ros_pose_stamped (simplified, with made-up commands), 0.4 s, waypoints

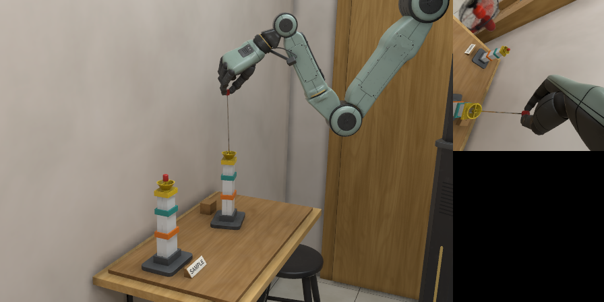R 486 403 460, 58 -8 -81, 10 99 -2, 0, tips 20 43 148, 21 71 149, 8 54 76, -14 51 67. Camera -685 1492 702, 71 -65 -27, -68 -74 1
pose: {position: {x: 0.4858, y: 0.4034, z: 0.4597}, orientation: {x: 0.044, y: 0.950, z: -0.027, w: 0.309}}
gripper: {position: 0.0004}
thumb: {thumb_x: 0.0196, thumb_y: 0.0430, thumb_z: 0.1479}
index: {index_x: 0.0214, index_y: 0.0707, index_z: 0.1493}
middle: {middle_x: 0.0084, middle_y: 0.0543, middle_z: 0.0759}
ring: {ring_x: -0.0135, ring_y: 0.0513, ring_z: 0.0674}

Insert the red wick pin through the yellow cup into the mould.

pose: {position: {x: 0.4843, y: 0.3954, z: 0.3397}, orientation: {x: 0.049, y: 0.948, z: -0.013, w: 0.314}}
gripper: {position: 0.0001}
thumb: {thumb_x: 0.0216, thumb_y: 0.0601, thumb_z: 0.1418}
index: {index_x: 0.0243, index_y: 0.0542, index_z: 0.1431}
middle: {middle_x: 0.0084, middle_y: 0.0535, middle_z: 0.0765}
ring: {ring_x: -0.0135, ring_y: 0.0509, ring_z: 0.0676}
